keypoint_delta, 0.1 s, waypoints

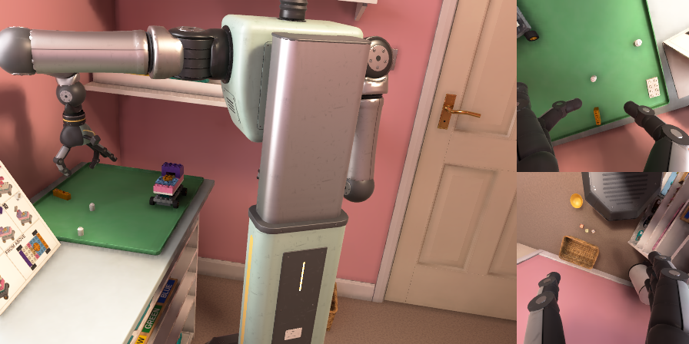R 137 624 1436, 0 100 0, -94 0 -33, 126, tips 0 -75 145, 23 74 147, 0 74 147, -23 74 147. L -481 561 1219, 3 100 3, -61 4 -79, 60, tips 0 40 137, 23 -102 129, 0 -38 139, -23 -102 129. Base. Camera 716, 3 39 92, 100 -9 0

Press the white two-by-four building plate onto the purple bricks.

R500500500500500501500500501 L471530479505500492491500512t500500500i500500499m500500500r500499500 B500500500
